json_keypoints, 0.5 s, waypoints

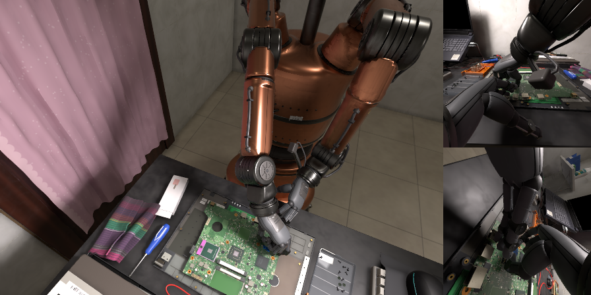R 651 110 8, 30 -10 -95, 32 95 0, 8, tips 14 24 91, 15 52 92, 5 37 56, -8 34 50. L 552 73 33, 35 -71 -61, -92 -38 -9, 81, tips 13 10 103, 18 -89 104, 3 -90 105, -10 -90 102. Camera 908 97 629, -61 -29 -74, -43 90 0
{"right": {"points": [615.2, 121.5, 122.5, 646.4, 96.6, 8.4, 655.3, 123.3, 8.5], "thumb": [14.5, 23.8, 90.7], "index": [15.2, 52.4, 91.8], "middle": [5.4, 36.6, 55.9], "ring": [-8.4, 34.1, 50.1]}, "left": {"points": [509.3, 158.1, 106.6, 505.3, 54.3, 28.4, 598.0, 92.3, 37.8], "thumb": [12.6, 10.4, 103.3], "index": [17.8, -89.0, 104.3], "middle": [3.4, -89.7, 105.2], "ring": [-10.3, -90.3, 102.0]}}

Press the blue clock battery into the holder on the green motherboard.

{"right": {"points": [616.6, 122.0, 123.5, 646.9, 95.4, 9.4, 656.9, 125.4, 9.5], "thumb": [14.5, 20.1, 90.8], "index": [15.2, 55.9, 91.8], "middle": [5.3, 36.6, 56.6], "ring": [-8.4, 34.1, 50.8]}, "left": {"points": [510.2, 159.1, 101.2, 504.1, 54.5, 24.0, 597.0, 92.7, 30.5], "thumb": [12.6, 10.3, 103.3], "middle": [3.3, -89.5, 105.3], "ring": [-18.2, -86.5, 103.1]}}
